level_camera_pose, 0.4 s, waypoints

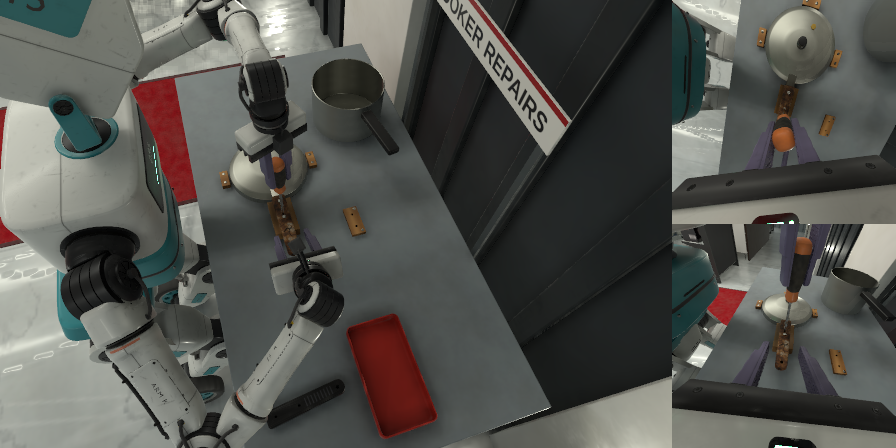R -72 843 460, -25 57 78, 95 0 31, 54. L -104 759 563, -1 100 0, 76 1 65, 29. Base. Camera 971, 2 86 51, 100 -2 0
R482711365475557578595500531054 L474690391499600500576501565029 B500500500

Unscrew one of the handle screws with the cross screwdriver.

L474692391500600500575500566019
